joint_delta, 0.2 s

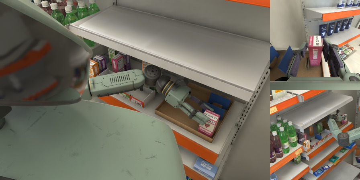R joints -45 83 90 110 29 53 74, 590 -295 863, -40 -87 -29, -91 42 0, 45. Torso joints 549. Base. Camera 70 -172 1417, 72 19 -67, 22 -97 -4

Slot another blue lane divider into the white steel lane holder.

R480515488482479538512500 T499 B500500500
